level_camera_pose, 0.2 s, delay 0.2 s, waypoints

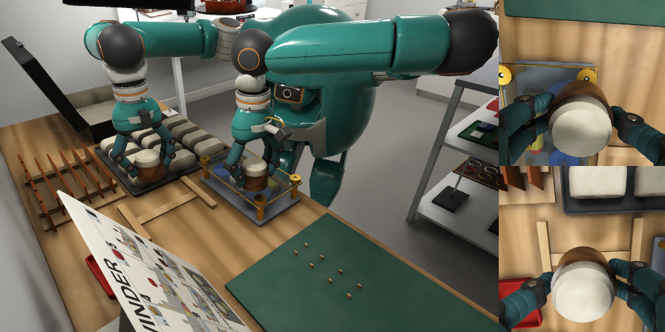R -211 374 550, 1 100 0, 75 0 66, 49, tips 0 -33 145, 12 33 146, -12 33 147. L 6 376 519, 0 100 0, -76 0 -65, 49, tips 0 33 144, 12 -33 146, -12 -33 146. Base. Camera 1291, 0 57 82, 100 1 0
R447593387501600500575500566049t500500500i500500500m500500500 L502594380500600500424500435049t500500500i500500500m500500500 B500500500

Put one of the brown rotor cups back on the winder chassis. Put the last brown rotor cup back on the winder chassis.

R470593400501600500577499564034t500540482i500468489m500467489 L504596386500600500423500436035t500461483i500532490m500532490 B499500500
